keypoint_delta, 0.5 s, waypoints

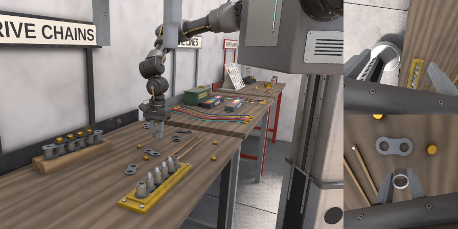R -53 369 1080, 0 100 0, -89 0 46, 26. L -52 -9 377, 0 100 0, -83 0 56, 110. Base. Camera 440, 1 25 97, 100 -3 0

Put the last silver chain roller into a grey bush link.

R573485320477500512523500489 L500500499 B500500500
